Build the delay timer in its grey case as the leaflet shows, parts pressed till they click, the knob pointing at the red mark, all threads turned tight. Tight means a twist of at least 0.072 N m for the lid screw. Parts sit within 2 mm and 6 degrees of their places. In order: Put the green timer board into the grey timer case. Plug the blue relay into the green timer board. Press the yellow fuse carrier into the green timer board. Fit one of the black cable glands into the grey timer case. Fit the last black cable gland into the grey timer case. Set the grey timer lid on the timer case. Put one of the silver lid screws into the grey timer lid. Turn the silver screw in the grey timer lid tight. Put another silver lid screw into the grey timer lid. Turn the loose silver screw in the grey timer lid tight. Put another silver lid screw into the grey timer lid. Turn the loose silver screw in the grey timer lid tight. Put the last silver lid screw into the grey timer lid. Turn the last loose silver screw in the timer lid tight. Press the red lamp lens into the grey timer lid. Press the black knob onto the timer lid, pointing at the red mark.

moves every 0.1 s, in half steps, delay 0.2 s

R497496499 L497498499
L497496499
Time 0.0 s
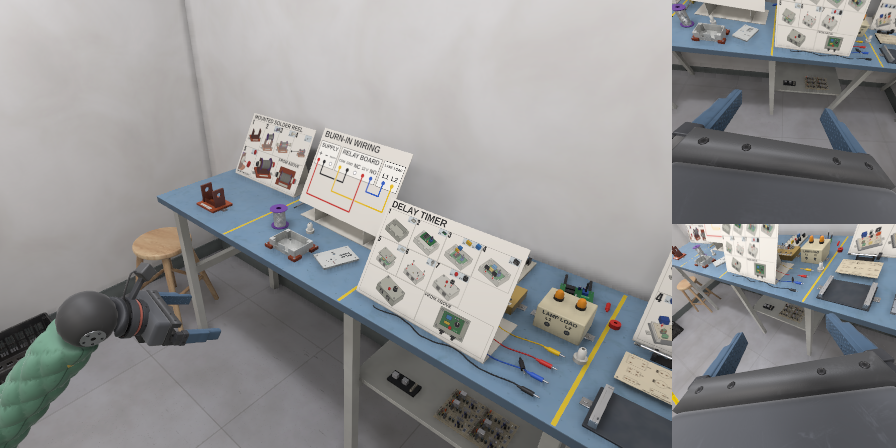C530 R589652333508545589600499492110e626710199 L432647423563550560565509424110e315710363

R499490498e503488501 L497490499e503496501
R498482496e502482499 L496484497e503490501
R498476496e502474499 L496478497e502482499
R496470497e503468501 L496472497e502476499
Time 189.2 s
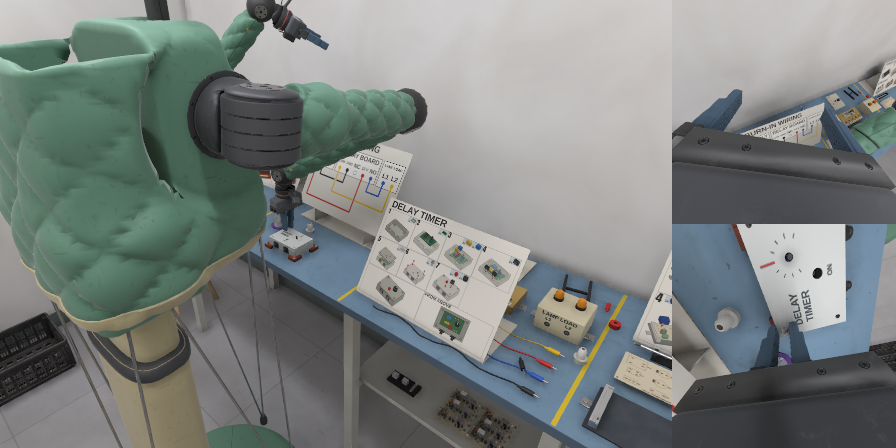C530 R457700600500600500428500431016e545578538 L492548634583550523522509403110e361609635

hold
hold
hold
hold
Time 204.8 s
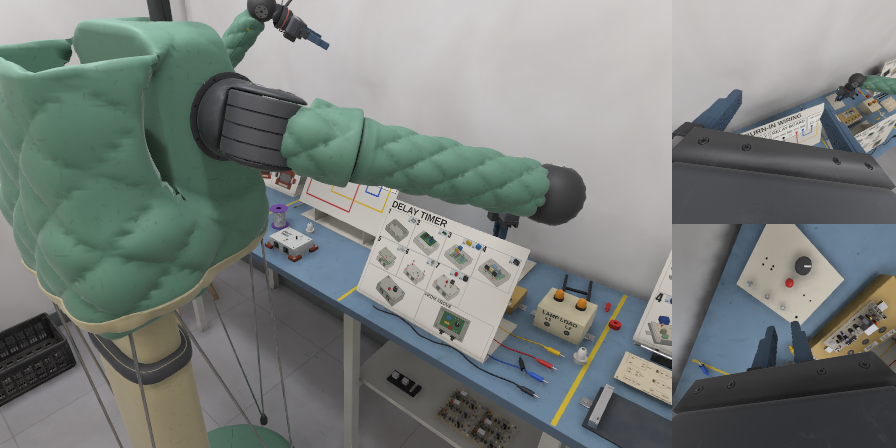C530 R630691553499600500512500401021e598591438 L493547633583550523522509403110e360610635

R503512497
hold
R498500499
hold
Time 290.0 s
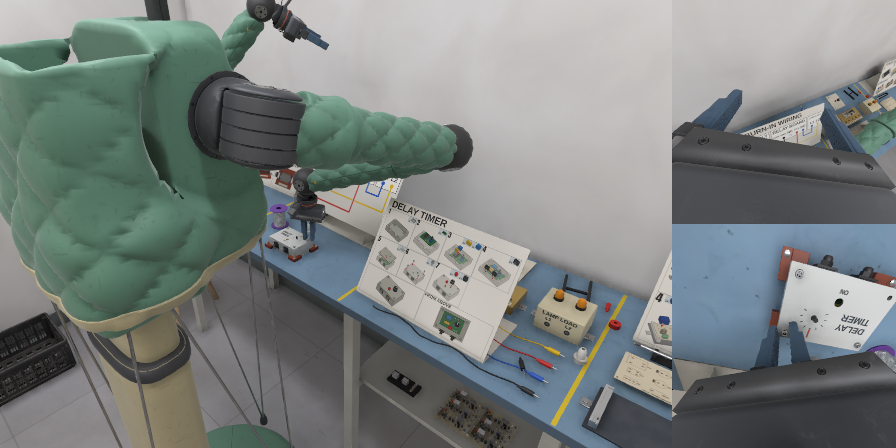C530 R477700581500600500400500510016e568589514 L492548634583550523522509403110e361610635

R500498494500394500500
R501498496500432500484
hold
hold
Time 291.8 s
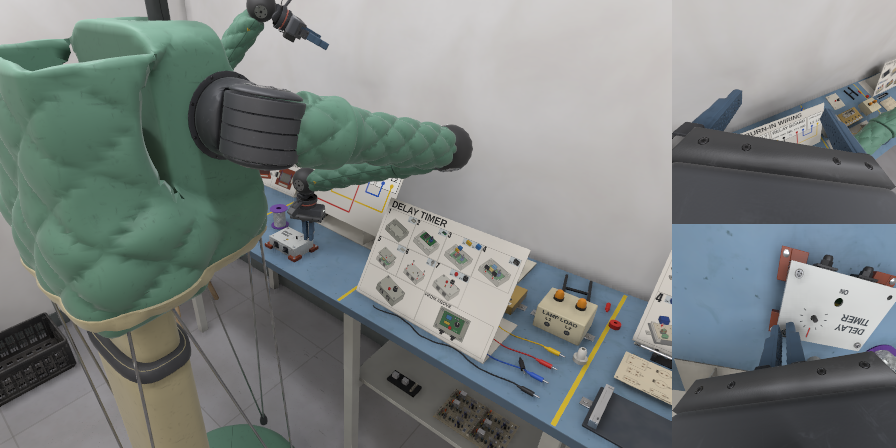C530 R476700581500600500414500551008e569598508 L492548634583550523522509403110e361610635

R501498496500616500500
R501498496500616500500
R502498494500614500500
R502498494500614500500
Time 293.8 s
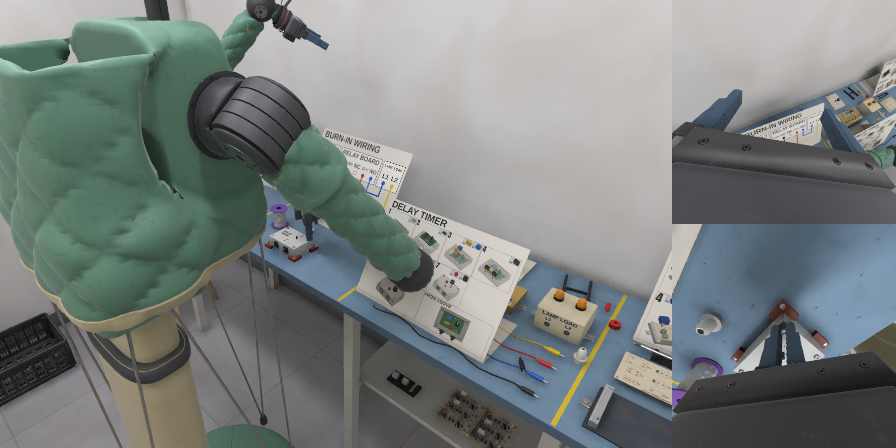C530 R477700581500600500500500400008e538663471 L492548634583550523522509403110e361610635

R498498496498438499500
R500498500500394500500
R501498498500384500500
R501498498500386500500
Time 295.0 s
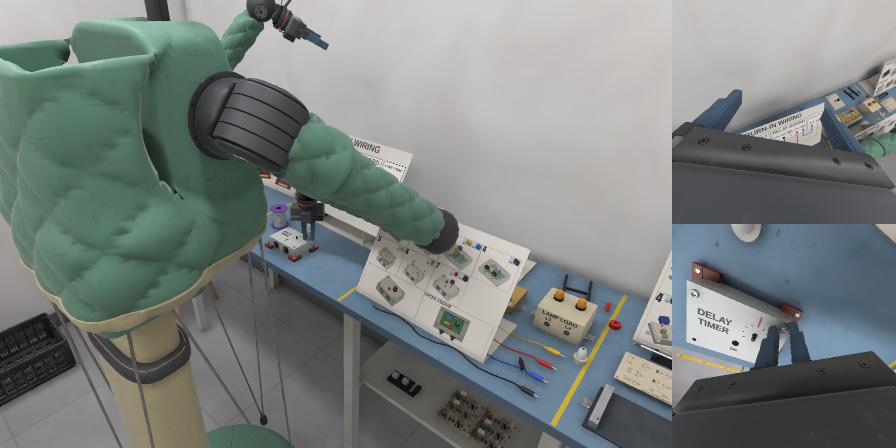C530 R476700580500600500599500512016e562632488 L492548634583550523522509403110e361610635

R500498497500386500500
R500498497500386500500
R501498498500386500500
R501498498500386500500
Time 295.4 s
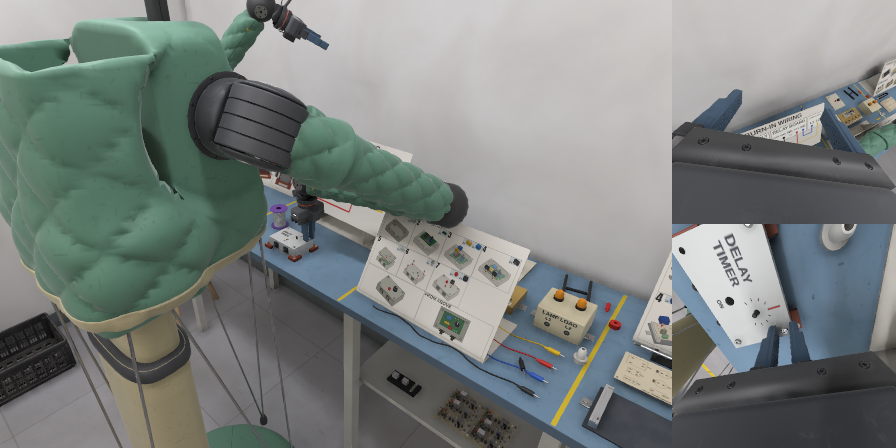C530 R476700580500600500558500582016e567619496 L492548634583550523522509403110e361610635

R501498498500384500500
R501498498500386500500
R501498498500388500500
R500498497500386500500
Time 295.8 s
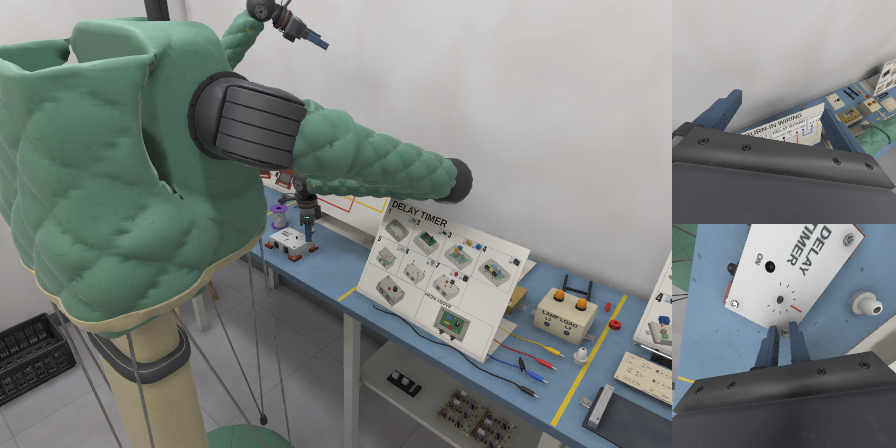C530 R476700580500600500478500597016e569607503 L492548634583550523522509403110e361610635

R500498497500386500500
R500498497500384500500
R498498496500386500500
R500498497500384500500
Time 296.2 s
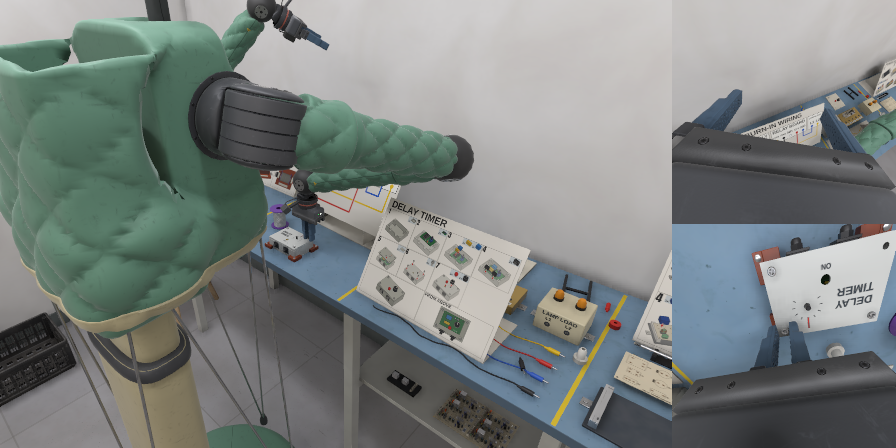C530 R476700581500600500413500549015e569595510 L492548634583550523522509403110e361610635

R500498497500386500500
R500498497501386498500
R500498497500396500500
R501498496500430500484
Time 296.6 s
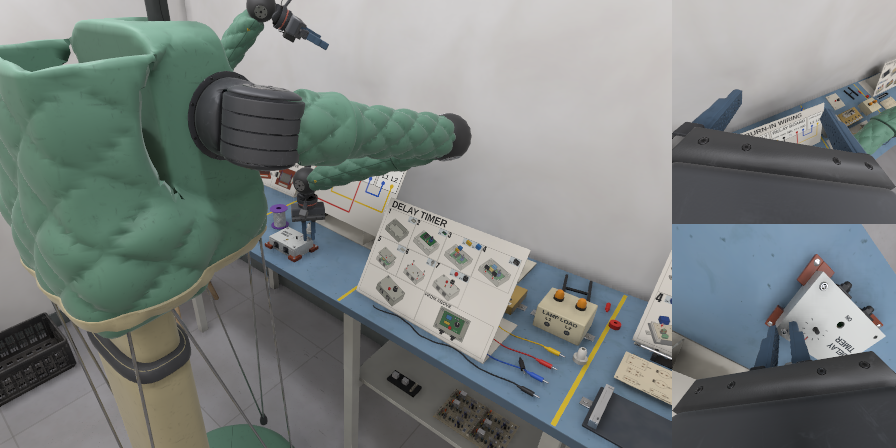C530 R476700581500600500405500468016e567584517 L492548634583550523522509403110e361610635

hold
hold
hold
hold
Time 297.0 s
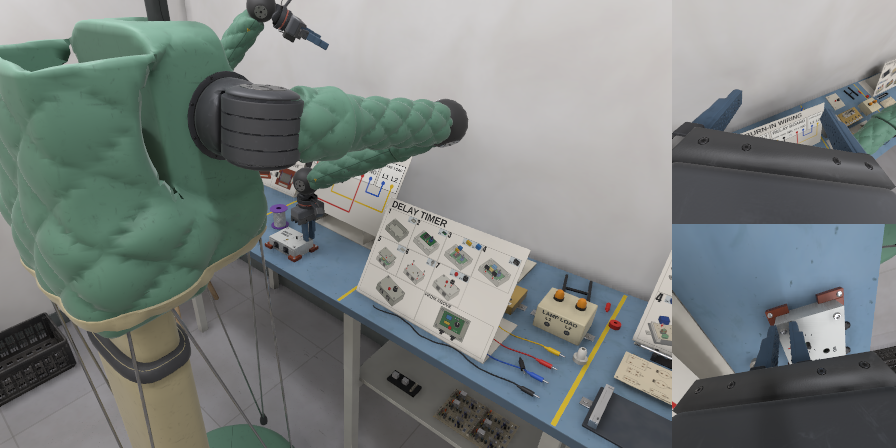C530 R477700581500600500426500433008e566580519 L492548634583550523522509403110e361610635

hold
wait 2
R498498496500546500500
R498498496500594500500
R500498497500616500500
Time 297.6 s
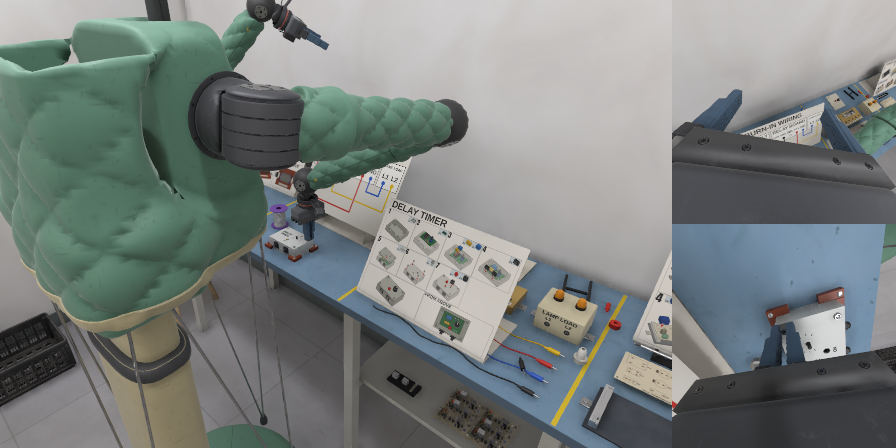C530 R477700581500600500424500435008e567581518 L492548634583550523522509403110e361610635

R500498497500616500500
R500498497500618500500
R500498497500618500500
R500498497500616500500
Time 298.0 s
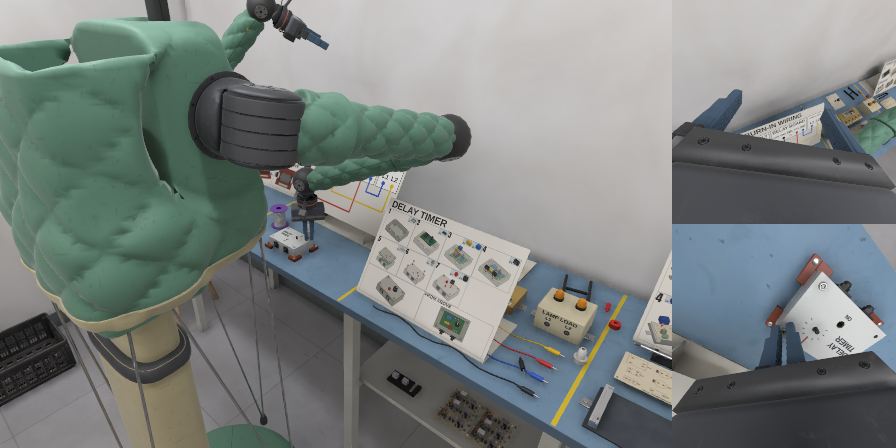C530 R476700581500600500401500511008e568592512 L492548634583550523522509403110e361610635

R501498496501614498500
R501498496501614498500
R501498496500616500500
R501498496500614500500
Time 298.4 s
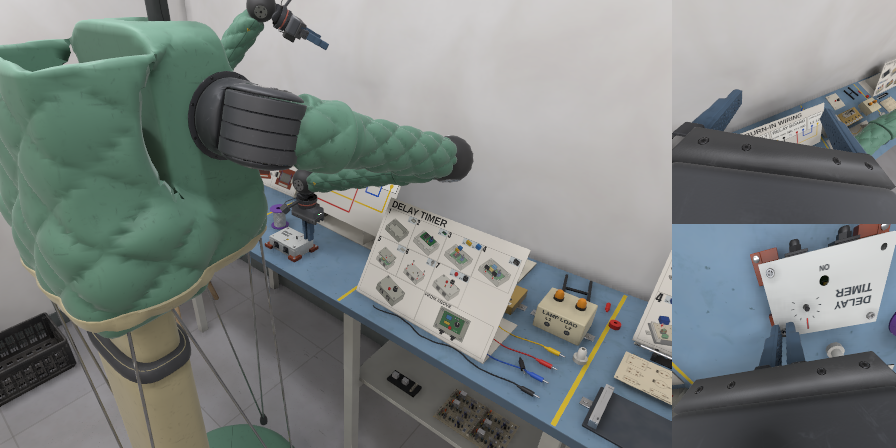C530 R476700581500600500442500581008e569604505 L492548634583550523522509403110e361610635

R501498496500616500500
R502498494500616500500
R502498494500616500500
R502498494500614500500
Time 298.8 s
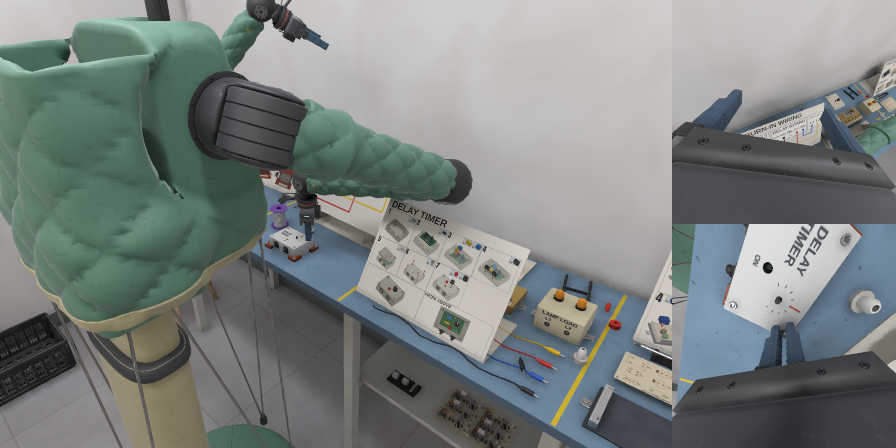C530 R476700581500600500521500598008e567617498 L492548634583550523522509403110e361610635

R502498494498616499500
R502500494498616499500
R502500494498614499500
R501500493500612500500
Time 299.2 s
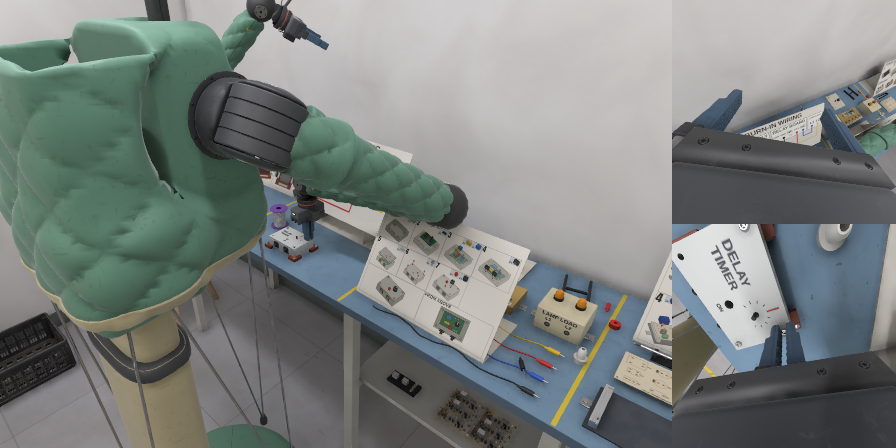C530 R476700581500600500587500548008e563630490 L492548634583550523522509403110e361610635

R501500493500614500500
R500500494498616499500
R500500494497614500500
R500500494499616502500
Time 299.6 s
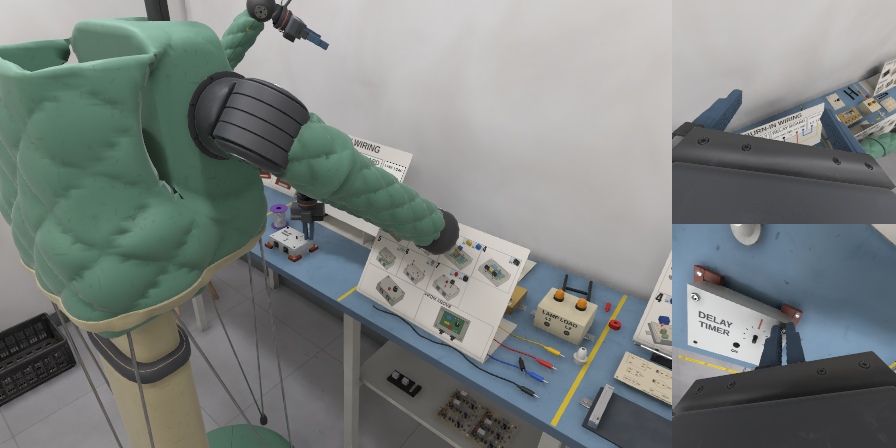C530 R476700581500600501595500469008e556643482 L492548634583550523522509403110e361610635

R500500494500616500500
R500500494500616500500
R500500494500616500500
R500500494499614502500
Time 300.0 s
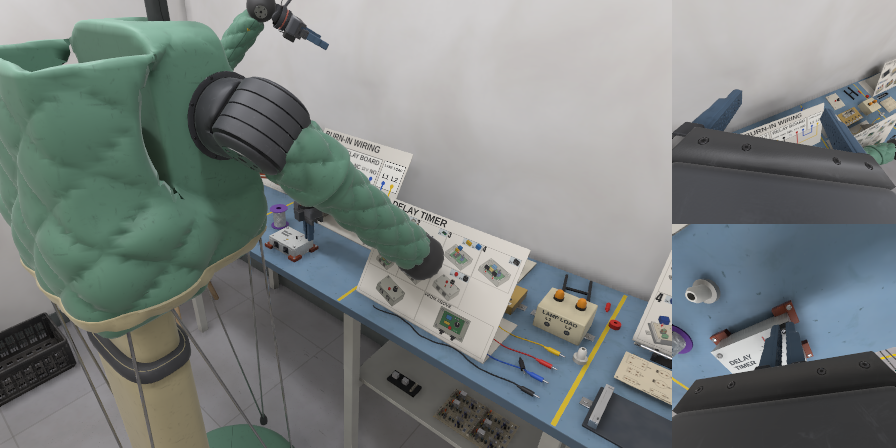C530 R477700581501600500540500408008e545657475 L492548634583550523522509403110e361610635

R500500494499600502510
R500498494500520500508
R498498496500436500500
R501498498500394500500
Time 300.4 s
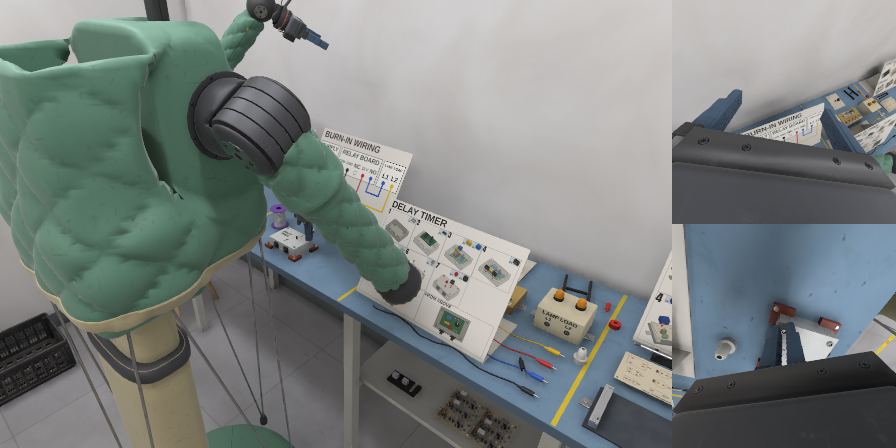C530 R477700581500600500469500405017e535666470 L492548634583550523522509403110e361610635

R501498498500386500500
R501498498500386500500
R501498498500386500500
R503498497500384500500
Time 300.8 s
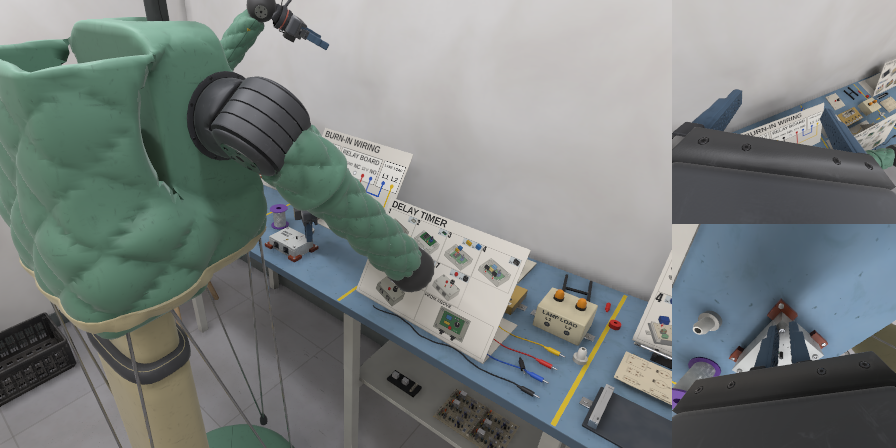C530 R476700580500600500542500409016e549653477 L492548634583550523522509403110e361610635

R503498497500384500500
R500498497500384500500
R500498497500386500500
R498498496498384499500
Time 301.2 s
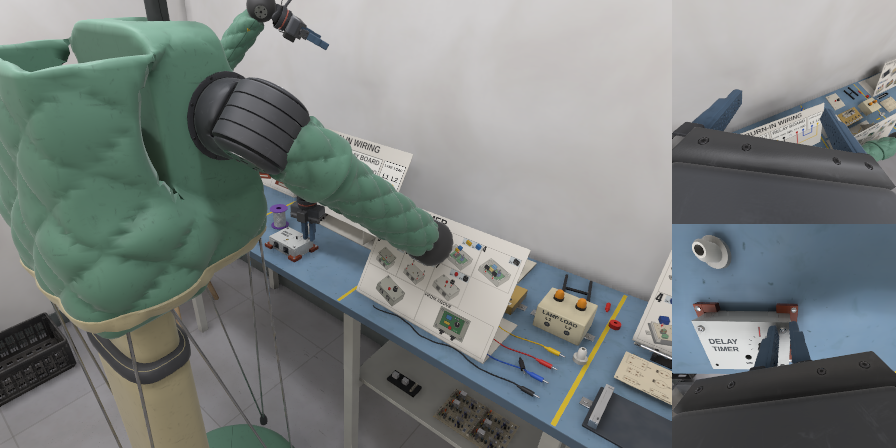C530 R477700581500600500595500470016e559639485 L492548634583550523522509403110e361610635

R500498494498386499500
R500498497500386500500
R500498497499386502500
R500498497500386500500
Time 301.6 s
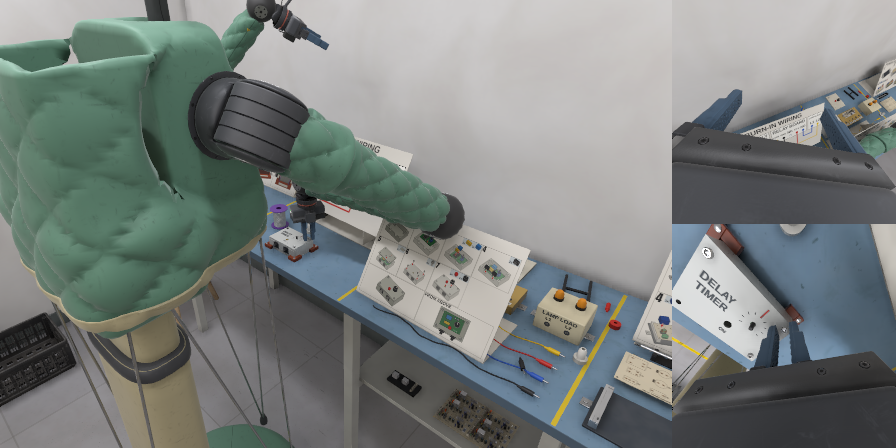C530 R476700580501600500586499551016e565625493 L492548634583550523522509403110e361610635

R503498497500384500500
R503498497500384500500
R501498498498384499500
R501498498498386499500
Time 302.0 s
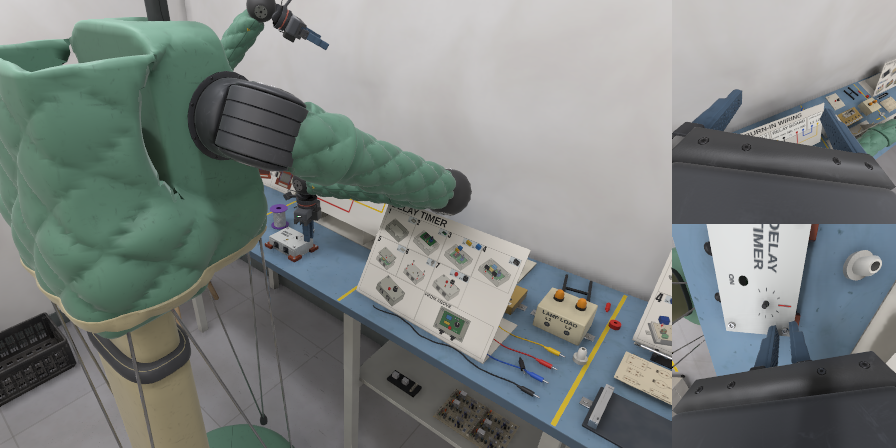C530 R476700580500600500520500598016e568612500 L492548634583550523522509403110e361610635

R501498498500386500500
R498498496500384500500
R497498495500384500500
R498498496500384500500
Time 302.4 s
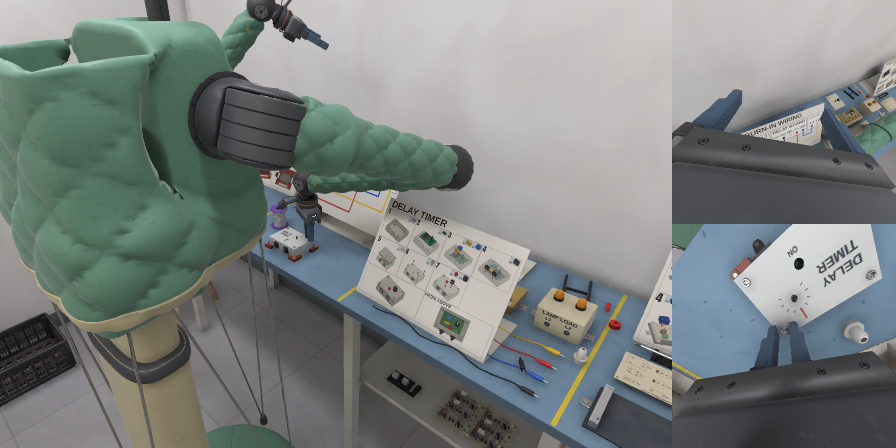C530 R477700581500600500441500581016e569600507 L492548634583550523522509403110e361610635

R498498496500386500500
R500498497500384500500
R500498497498384499500
R500498497500388500500
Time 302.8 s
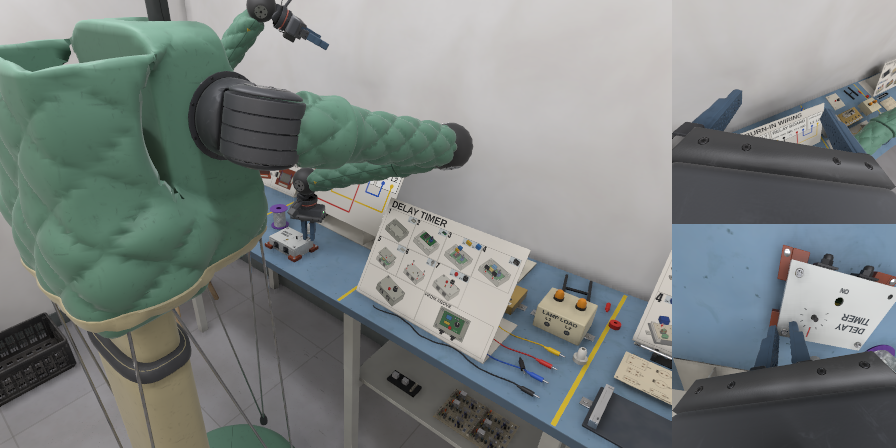C530 R476700580500600500400500509016e568588514 L492548634583550523522509403110e361610635

R500498497500392500484
R501498498501434498500
R500498500501474498500
hold
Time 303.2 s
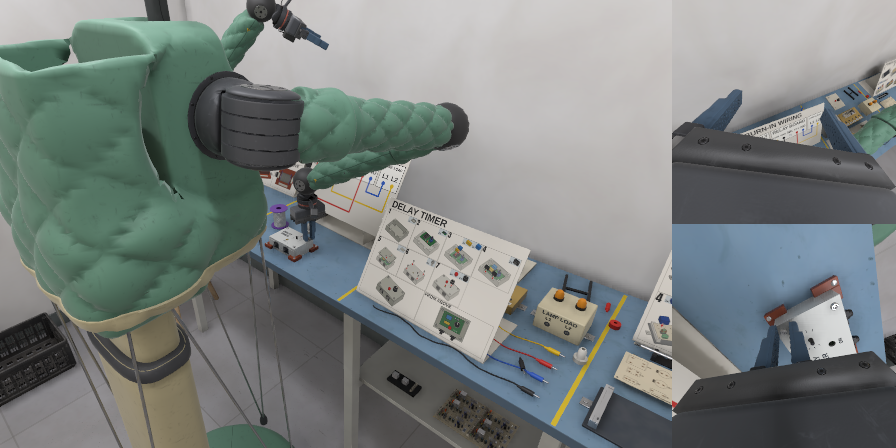C530 R476700580500600500423500437015e566580519 L492548634583550523522509403110e361610635

hold
hold
R498498496500548500500
R498498496500594500500
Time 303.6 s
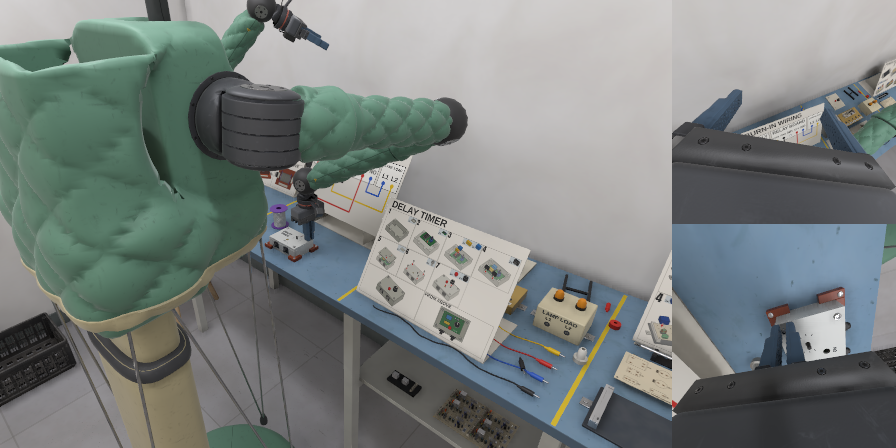C530 R477700581500600500426500433008e566579520 L492548634583550523522509403110e361610635

R500498497500614500500
R500498497502616501500
R500498497502618501500
R500498497500616500500
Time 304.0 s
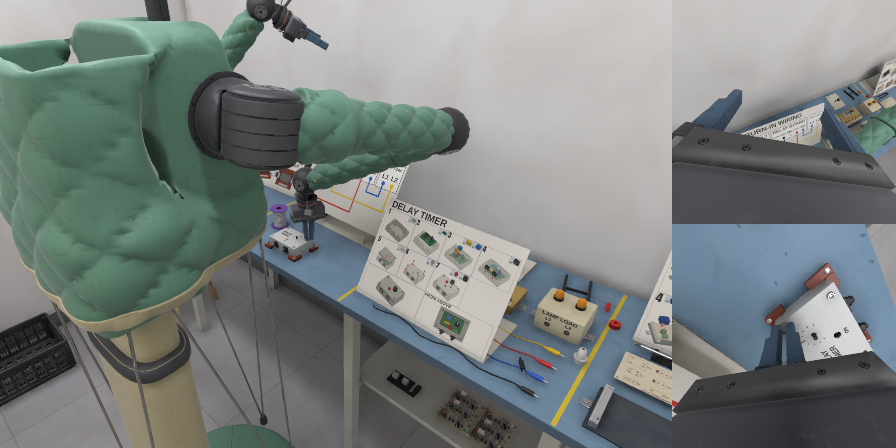C530 R476700581500600500401500490008e568589514 L492548634583550523522509403110e361610635

R500498497500616500500
R501498496500614500500
R501498496500616500500
R501498496500616500500
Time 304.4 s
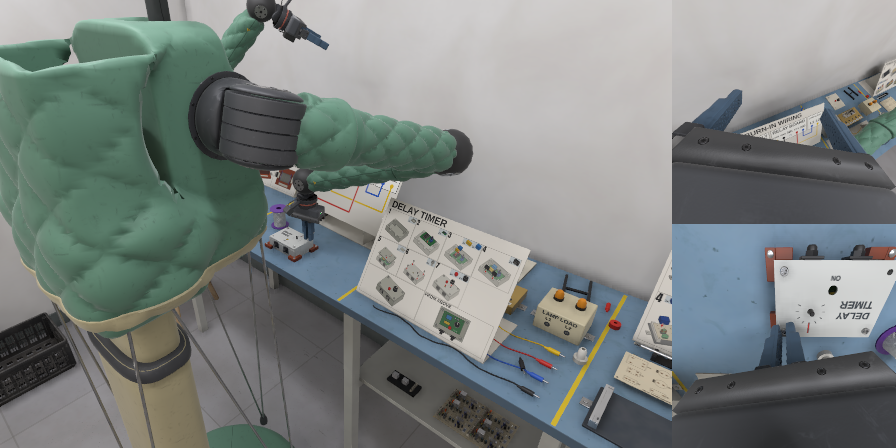C530 R476700581500600500426500567008e569601507 L492548634583550523522509403110e361610635

R501498496501612498500
R501498496500614500500
R502498494500616500500
R502498494500616500500
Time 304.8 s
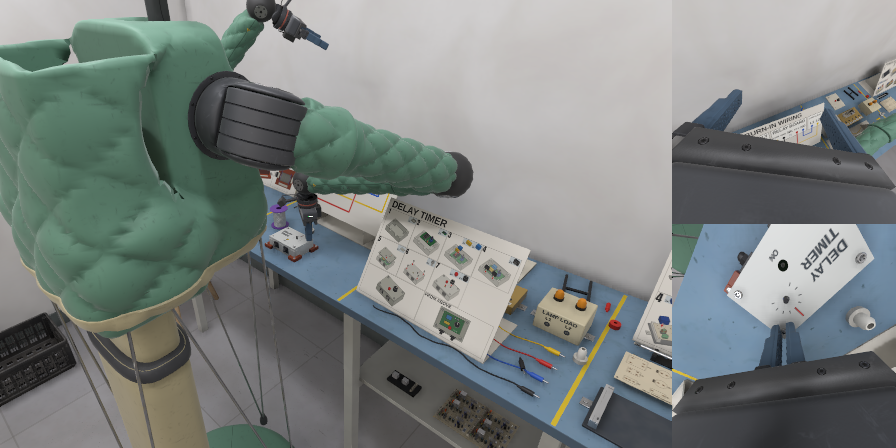C530 R476700581500600500490500599008e568610502 L492548634583550523522509403110e361610635

R502498494500616500500
R502498494498614499500
R501500493498614499500
R500500494498616499500
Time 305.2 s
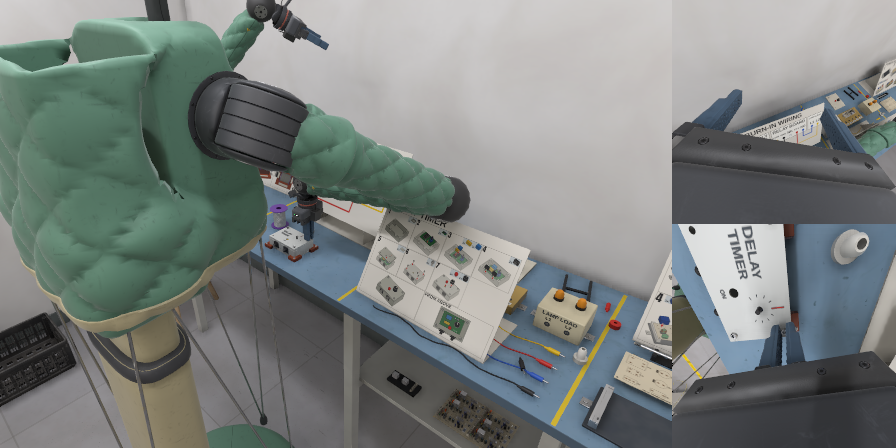C530 R476700581499600501575500567008e565626492 L492548634583550523522509403110e361610635

R501500493498614499500
R501500493500614500500
R501500493500614500500e463558473
R500500494497616500500
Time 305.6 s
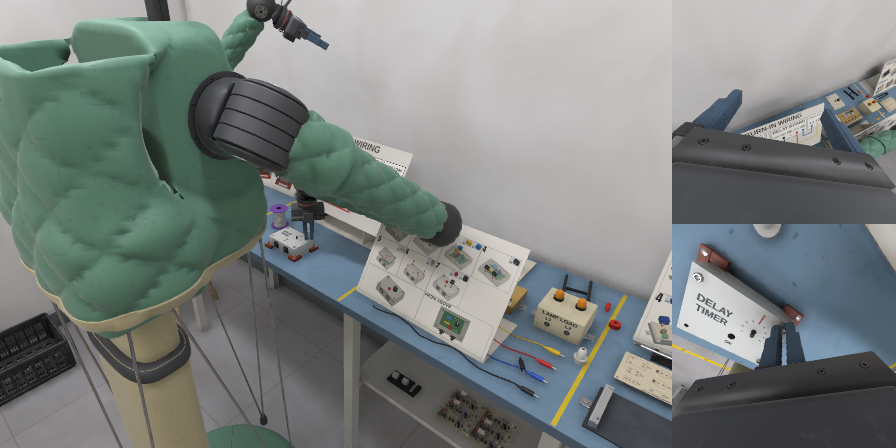C530 R476700581500600501599500489008e559639484 L492548634583550523522509403110e361610635

R500500494497614500500
R500500494500616500500
R500500494500614500500
R500500494500616500500
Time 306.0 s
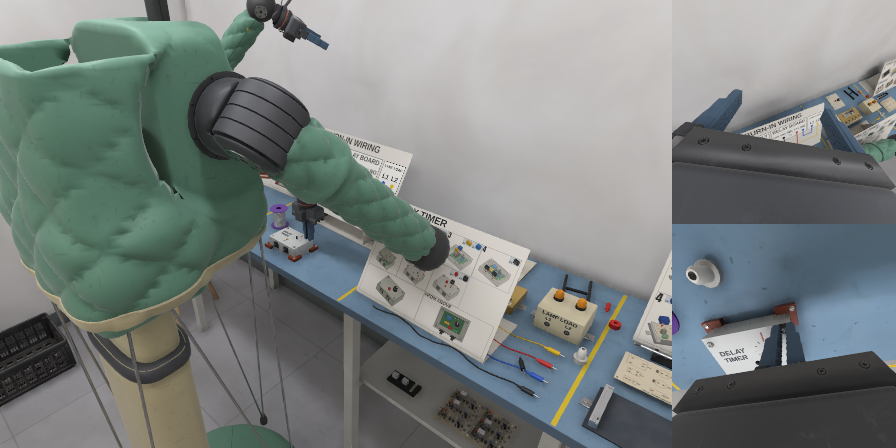C530 R477700581500600500558500419008e550652478 L492548634583550523522509403110e361610635

R500500494499612502500
R500500494499598502510
R500498494500522500508
R498498496500438500500
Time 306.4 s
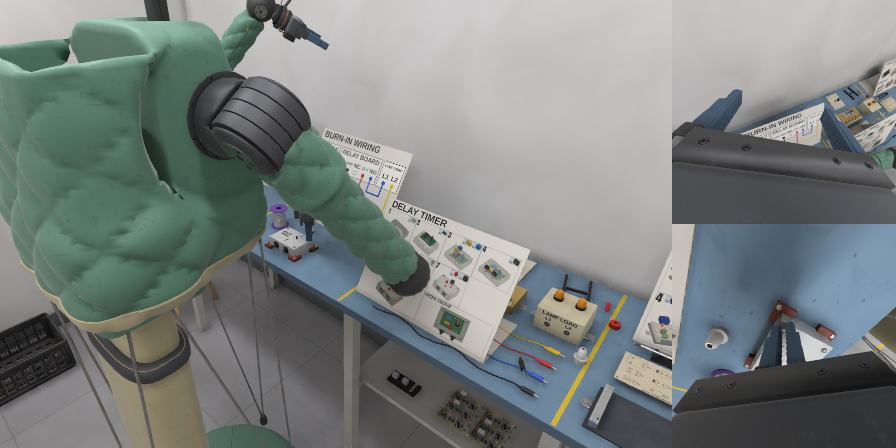C530 R477700581500600500480500402008e536664471 L492548634583550523522509403110e361610635

R501498498498394499500
R501498498498386499500
R501498498500384500500
R500498497499384502500
